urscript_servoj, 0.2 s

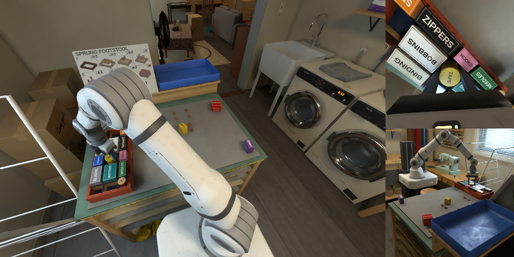R joints -41 40 93 0 47 83, 500 385 89, 0 0 -100, -66 -75 0, 51. Torso joints 544. Base. Camera 0 127 715, 65 -20 -73, -30 -95 0
servoj([-0.7184, 0.6982, 1.6196, 0.0020, 0.8207, 1.4402])
rq_move(136)
set_torso([0.544])
set_base([0.000, 0.000, 0.0000])

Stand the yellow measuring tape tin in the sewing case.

servoj([-0.7183, 0.7123, 1.6239, 0.0022, 0.7998, 1.4401])
rq_move(144)
set_base([0.000, 0.000, -0.0002])
